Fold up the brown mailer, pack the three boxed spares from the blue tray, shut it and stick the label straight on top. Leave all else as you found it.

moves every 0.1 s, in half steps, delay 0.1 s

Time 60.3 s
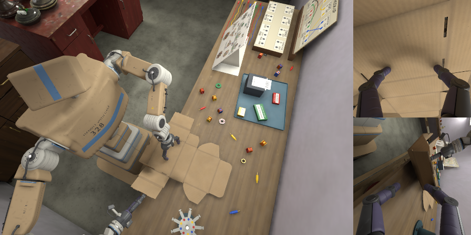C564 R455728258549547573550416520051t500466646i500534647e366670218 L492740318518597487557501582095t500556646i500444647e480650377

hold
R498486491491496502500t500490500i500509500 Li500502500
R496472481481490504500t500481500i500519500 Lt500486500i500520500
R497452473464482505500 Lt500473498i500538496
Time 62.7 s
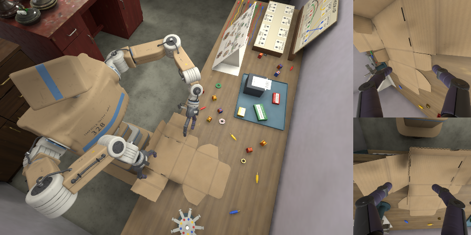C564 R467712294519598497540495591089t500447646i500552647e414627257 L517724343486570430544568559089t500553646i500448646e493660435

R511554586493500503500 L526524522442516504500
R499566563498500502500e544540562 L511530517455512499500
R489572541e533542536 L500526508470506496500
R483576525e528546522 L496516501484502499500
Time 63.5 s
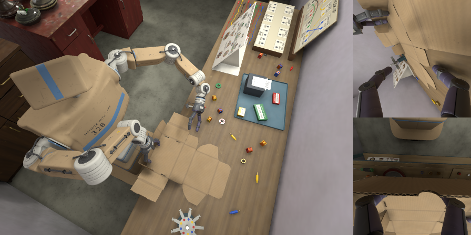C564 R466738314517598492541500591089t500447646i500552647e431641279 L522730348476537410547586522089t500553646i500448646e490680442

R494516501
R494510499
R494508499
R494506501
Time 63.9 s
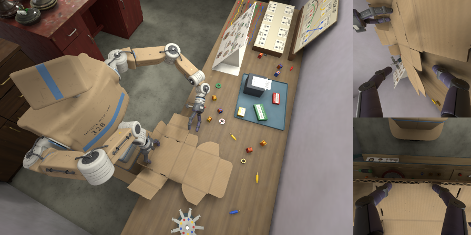C564 R465741315517598493541500591089t500447646i500553647e432644279 L522730348476537410547586522089t500553646i500448646e490680442

R496504501i500499500
hold
hold
hold
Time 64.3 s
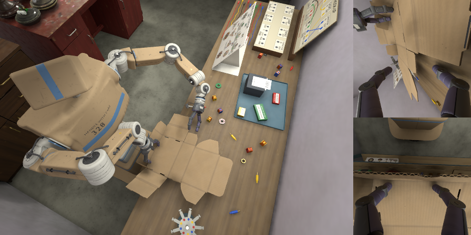C564 R465742315518598493541499591089t500447646i500553646e432645279 L522730348476537410547586522089t500553646i500448646e490680442

hold
hold
hold
Ri500499501 L496496497
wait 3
L491496492
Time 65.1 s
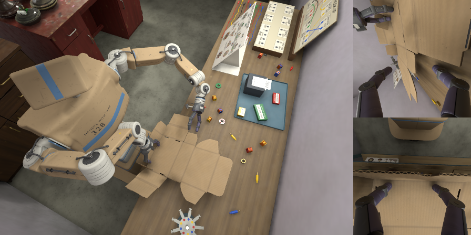C564 R465742315518598493541499591089t500447646i500553647e432645279 L522730347476537410547586522089t500553646i500448646e490680442

L487496483
L480498469
R498496498i500499500 L478498461
R498494498 L478498461e506500479
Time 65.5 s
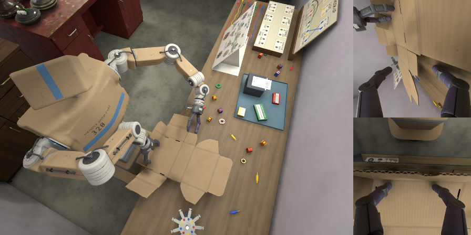C564 R465742315518598493541499591089t500447646i500553647e432645279 L520730344476537410547586522089t500553646i500448646e490681441

R500490498 L480496467
R503486495498498500500 L488496481
R510482492498496500500 L493498492
R523478488498490498500
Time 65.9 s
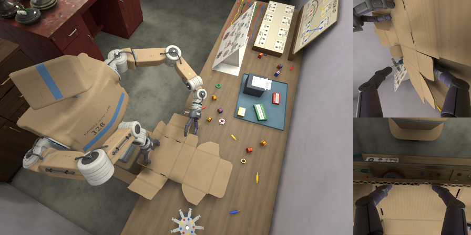C564 R466740315518598493540499592089t500447646i500553647e432644279 L517730338476537410547586522089t500553646i500448646e491681438

R534478483499486496500 L496496499
R544486476499482496500
R548496475498482498500i500501500
R541506480498486498500
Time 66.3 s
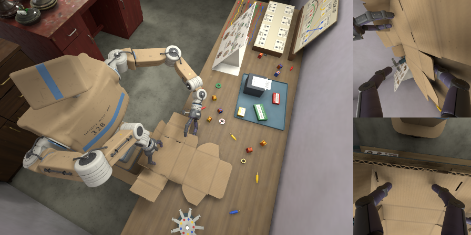C564 R473737311520598494532500595088t500447646i500552647e431642277 L517730337476537410547586522090t500553646i500448646e491681438

R530512486498490498500
R512516492 Lt500499501
R501516496
R496512499e503506505
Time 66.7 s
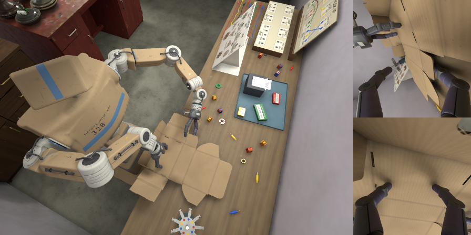C564 R480739308521598494524501597089t500447646i500553647e432645277 L517730337476537410547586522090t500554646i500448646e491681438

R496514499
hold
Ri500500501 Lt500498500
hold
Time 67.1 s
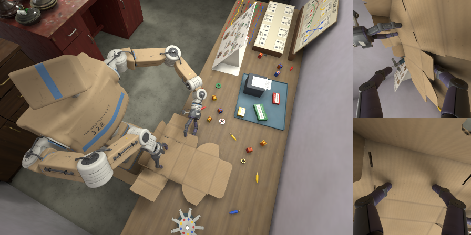C564 R480740308522597495524499597089t500447646i500552646e432644277 L516730337476537410547586522090t500553647i500448646e491681438

hold
L495490495502500500500
L492480490506500501500
Rt500501501i500500502 L485470483510500502500
L481462474512500502500t500499499
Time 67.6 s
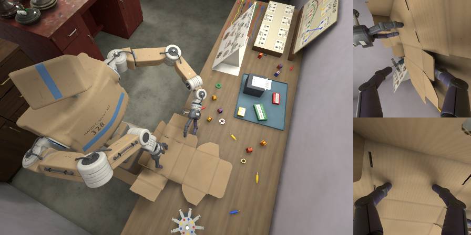C564 R480740308522597495524499597089t500447646i500552646e432644277 L516728336476539411546585525089t500553646i500448646e492680438

L480462467514498503500
L482468461516496503500
L483476456516496503500
Ri500501501 L484484452514496501500
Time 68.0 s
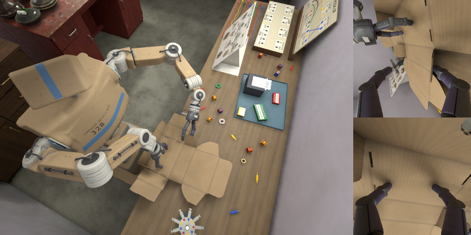C564 R480740308522597495524499597089t500447646i500552646e432644277 L512722330477547415543583534090t500553645i500448646e493674435

L486494450513496499500t500498501
Rt500501500 L486502450513496499500
L487510452512498500500
L487518454512498500500
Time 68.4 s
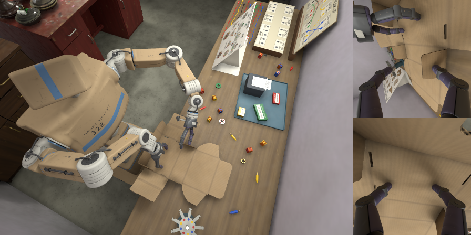C564 R480740308522597495524499597089t500447646i500552646e432644277 L510721320479555419542580543089t500552646i500448646e495670426

Rt500501500 L486524460513496499500t500499500
L487526465511496498500
L489524473509498498500
Ri500501502 L493518484506498499500
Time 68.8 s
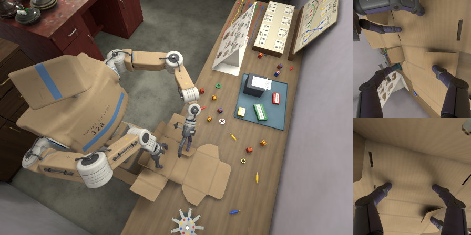C564 R480740308522597495524499597089t500447646i500553646e432644277 L508727312480562424542576550088t500552646i500448646e495670416

L495506497500500500500t500501500
L499494506496500499500
L504478519488502500500
L511468533483504503500t500502500
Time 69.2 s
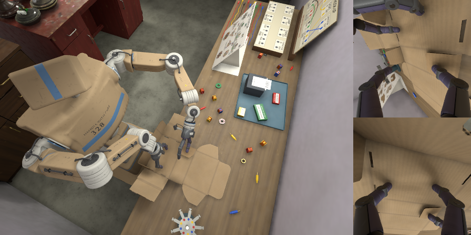C564 R480740308522597496524499597089t500447646i500553647e432644277 L507728312481562424542575550088t500552646i500448646e495671414

L515468546479506504500
L518472551477506503500
Rt500501501i500501501 L526482552475506511500
L536490544476508519500
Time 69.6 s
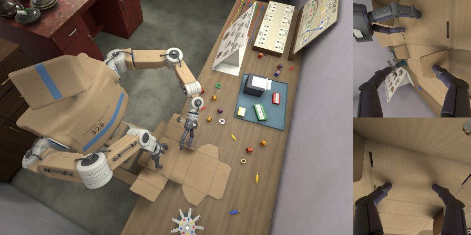C564 R480740308522597496524499597089t500447646i500552647e432644277 L511722321476549416542583537089t500553646i500448646e495673425

Ri500501500 L547496530479508524500
L551498511483506523500
Rt500501500 L551498488490504516500
L545500471
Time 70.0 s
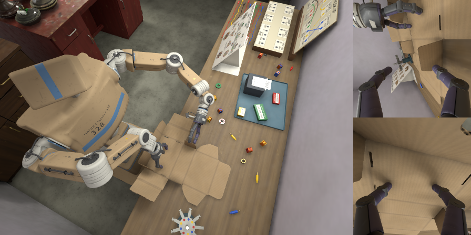C564 R480740308522597495524499597089t500447646i500552646e432644277 L521721326466532412529593523089t500553646i500448646e494679423

L525496456498500502500
L504496452
L492498461
L488498471
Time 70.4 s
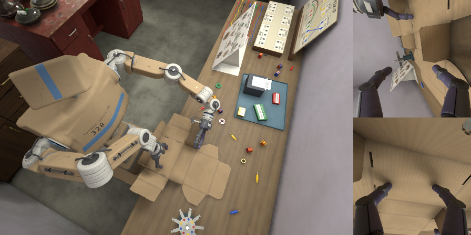C564 R480740308522597495524499597089t500447646i500553646e432644277 L525721318464530412527594521089t500553646i500448646e493681405

L489498483
hold
hold
hold
R496514499 L489494504
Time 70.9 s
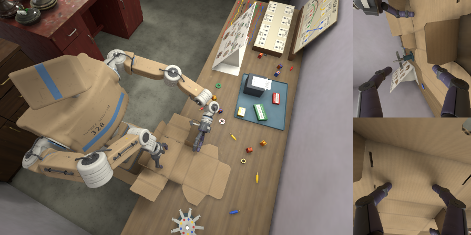C564 R480740308522597495524499597089t500447646i500553646e432644277 L524721315465530411527594521089t500553646i500448646e492681403

L480488508
Ri500500502 L472476515
L466466517500498500500
L459460518
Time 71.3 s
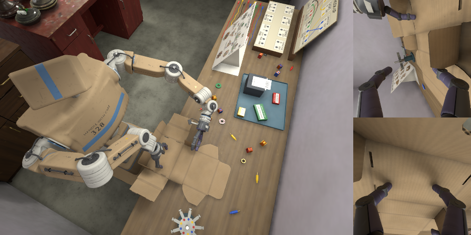C564 R480740308522597495524499597089t500447646i500553646e432644277 L521719316465530411527594521089t500553646i500448646e494680410

L455462519
L451468520t500501500e500486557
L451474520e497486554
L456480517e498494540
